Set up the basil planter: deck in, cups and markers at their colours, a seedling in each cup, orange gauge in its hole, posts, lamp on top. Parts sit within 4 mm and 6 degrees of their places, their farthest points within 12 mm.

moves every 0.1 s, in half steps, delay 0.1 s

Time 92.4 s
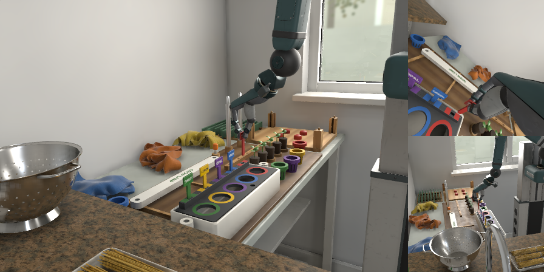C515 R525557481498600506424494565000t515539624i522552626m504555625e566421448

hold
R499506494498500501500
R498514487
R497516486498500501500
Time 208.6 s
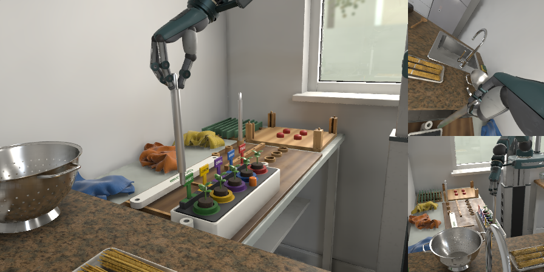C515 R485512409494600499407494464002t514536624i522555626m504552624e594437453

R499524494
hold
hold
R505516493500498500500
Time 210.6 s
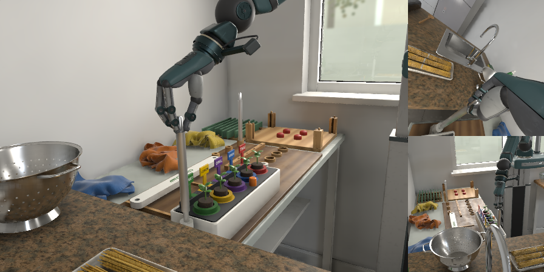C515 R487532403494600498408493461002t515536624i522555626m504552624e591446449

hold
R500510504
R501514511
R500520513
R500526513
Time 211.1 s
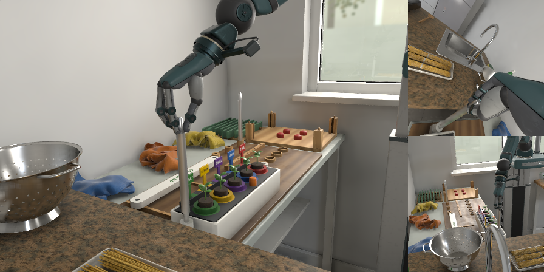C515 R487532403493600498408493461002t515536624i522555626m504552624e591446449

R500532509
R501534506500500500500
R504534503
R505532502
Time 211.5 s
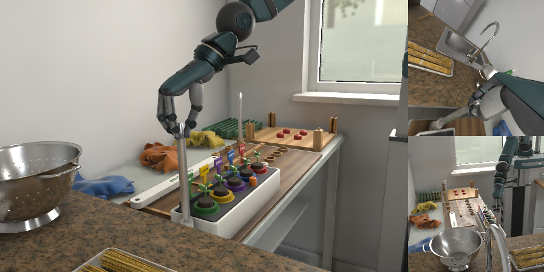C515 R487536405493600498408493462002t515536624i522555626m504552624e590448450

R505528502501500497500
R504526503
hold
Rt501511496i499491496
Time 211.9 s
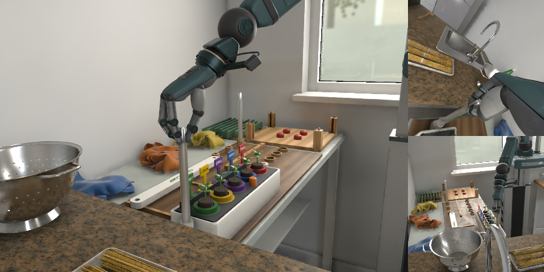C515 R488538406492600498408492462002t515536624i522554626m504552623e590449450

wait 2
R503516501
R502508499
R499502498
R499496498
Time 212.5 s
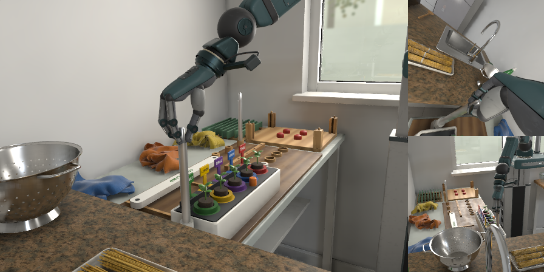C515 R488538406493600499408493462002t515536624i522554626m504552623e590448450

R499496498
hold
R500496500
hold
Rt501508498i499493498
Rt500503500i499498500
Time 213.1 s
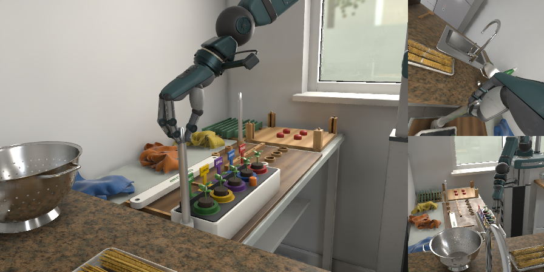C515 R487537406494600499408494462003t515536624i522555626m504552624e590448450

Rt500499500i500501500m500501500
Rt500497500i500503500m500503500
Rt500495499i500505499m500505500
Rt500491499i500511499m500512500
Rt500495500i499508499m500511501
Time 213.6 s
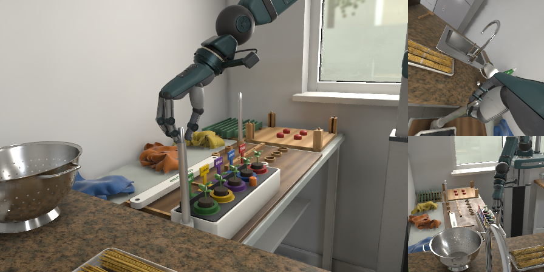C515 R487537406494600499408494462010t515532624i522559626m504556624e590448450

Rt500498501i499505500m500507501
hold
hold
R500496500i500499500
R500476500
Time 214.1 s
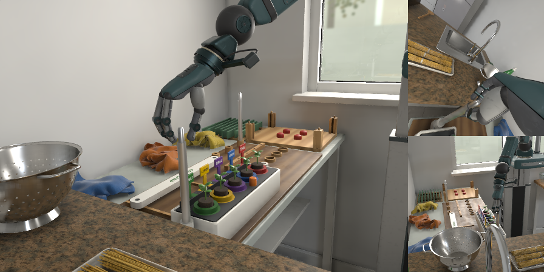C515 R487537406494600499408494462022t515528625i521565625m504565625e590448450

R501452502
R506430517500502500500
R511422539500506500500
R518448572500510500500
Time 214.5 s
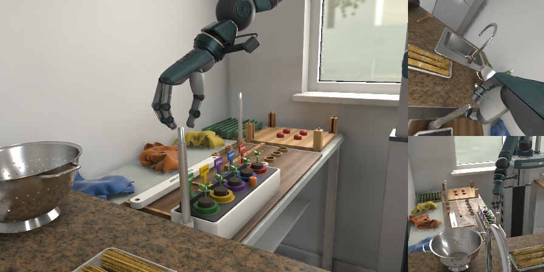C515 R488528407494600499408494462022t515528625i521565625m504565625e592442451

R524486598499512498500
R527508607501514497500
R526510610501516497500
R527510612499516498500
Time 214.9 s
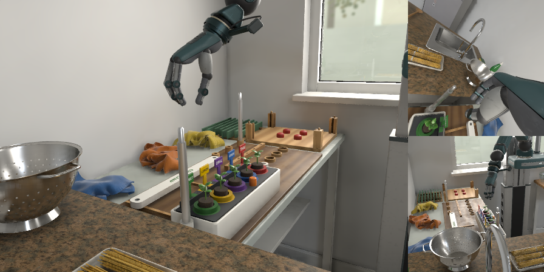C515 R493522425494600499405494471022t515528625i521565625m504565625e597430459

R527510614499518498500
R527510614501518497500
R527510612501516497500
R527510612502518499500
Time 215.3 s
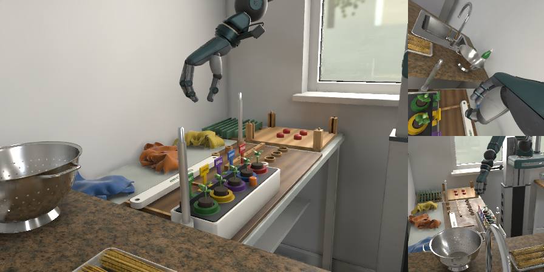C515 R498525448495600500402495483022t515528625i521565625m504565625e600422469

R527510614500518500500
R528510615501520497500
R527508614501520497500
R527510614501520497500
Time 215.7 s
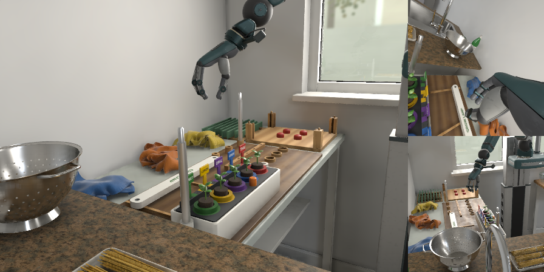C515 R504527471495600500400495497022t515528625i521565625m504565625e603418478

R527510614500520500500
R527510614500520500500
R527510614501520497500
R527510614501522497500
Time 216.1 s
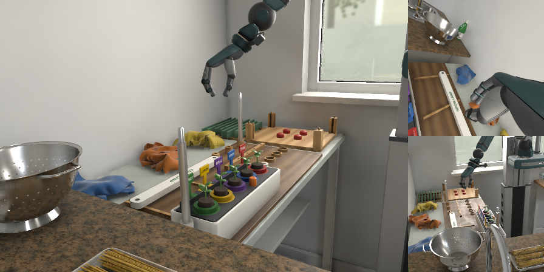C515 R510529495496600501401496512022t515528625i521565625m504565625e605417487

R528510615499522498500
R528510615500522500500
R527510614500520500500
R530510615501520497500
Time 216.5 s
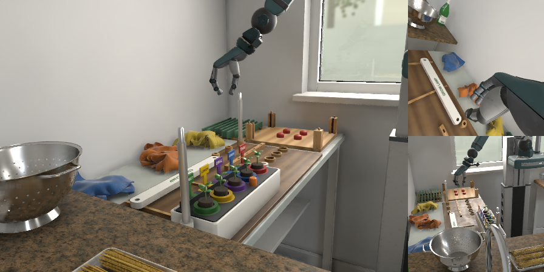C515 R515531515498600501403497526022t515528625i521565625m504565625e606417496

R530508615499520498500
R530508615500522500500
R529510613500520500500
R530510615500520500500
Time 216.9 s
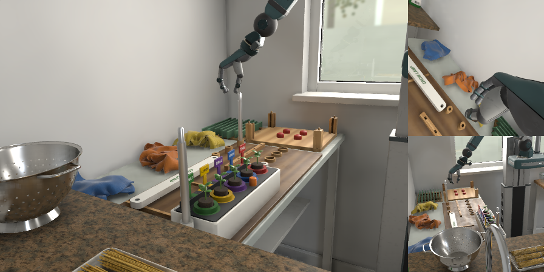C515 R522533541498600501409498542022t515528625i521565625m504565625e608419506

R530510615500520500500
R530510615499520498500
R531510612499518498500
R529508608500518500500
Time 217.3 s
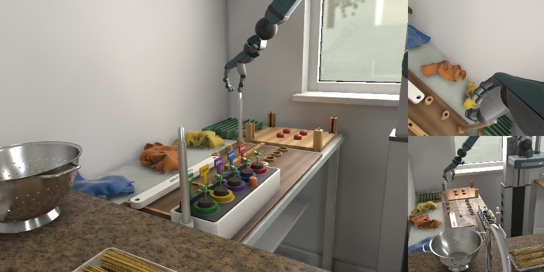C515 R528535565499600500417499555022t515528625i521565625m504565625e609424516

R527508600500516500500
R522506581500512500500
R515504557502508499500
R510502529
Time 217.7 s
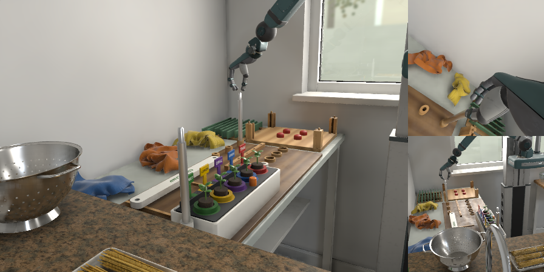C515 R533537585500600500424500565022t515528625i521565625m504565625e610430525

hold
R503500501
hold
R500504500
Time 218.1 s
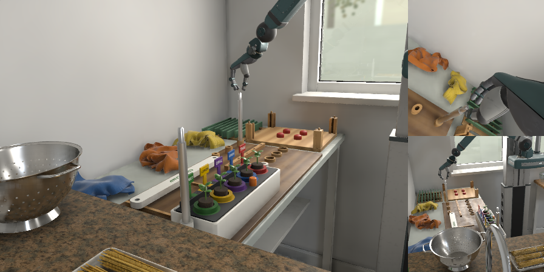C515 R534537589500600500425500566022t515528625i521565625m504565625e611431527

R500516500
R499528498
R499534498
R498532501t501507500i500495500m500495500
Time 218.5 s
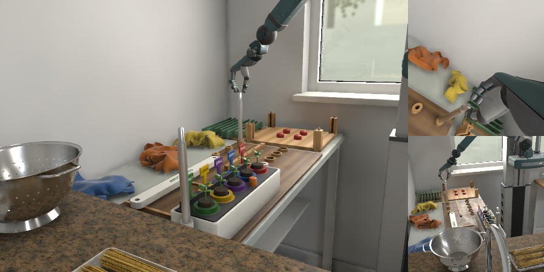C515 R534540589500600500425500566022t515528625i521565625m504565625e610433527

R500528500
R500522500i500495500m500495500
R500512500t500506500i500495500m500495500
R500504500t500506500i500495500m500495500
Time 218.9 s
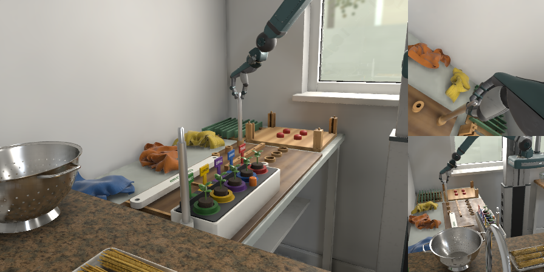C515 R534546589500600500425500566011t516535625i521560625m504560625e608436529

Ri500494500m500495500
Rt500503499i500498500m500499500
Rt500507497i499496498m500498498
Rt501511496i499494497m501497498
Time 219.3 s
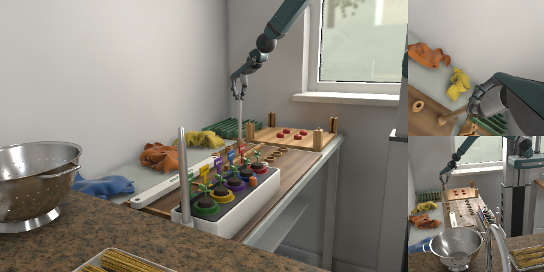C515 R534547589500600500425500566006t515537626i522557626m504557626e608436529

R500496500t501513496i499493497
R500476500t501512496m501496498
R500452496
R502432481500498500500
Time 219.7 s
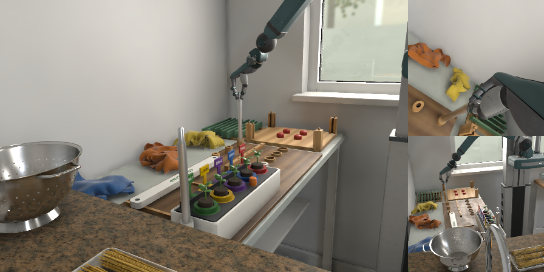C515 R534545589500600500425500566005t515538625i521557626m504558626e609435528

R503422461500496500500
R503440429501492502500
R504466404501488502500
R505480393500484500500
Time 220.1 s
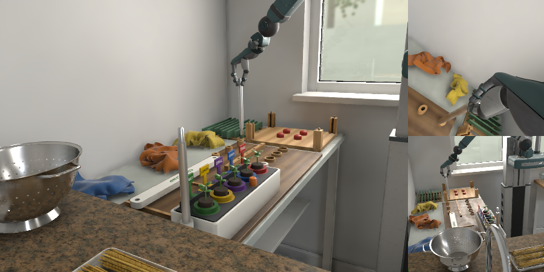C515 R534531581499600501422499563004t515539624i521557626m504557625e613424522

R504484391500484500500
R505486388500482500500
R505486388501482502500
R505484388501482502500
